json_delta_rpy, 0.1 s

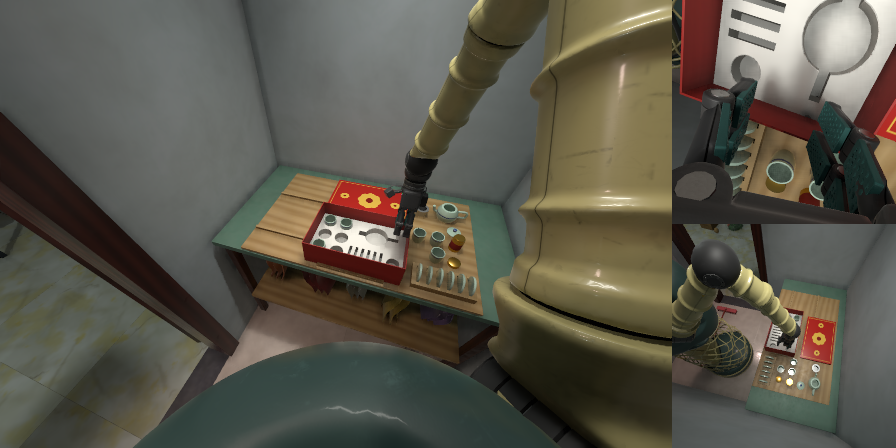R 578 -370 168, -18 10 -98, 83 -52 -20, 59. Base. Head -14 47. Camera 128 -20 732, 67 -17 -73, -25 -97 0

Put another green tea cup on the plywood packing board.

{"arm": {"position": {"x": 7.8, "y": 22.9, "z": 1.0}}}
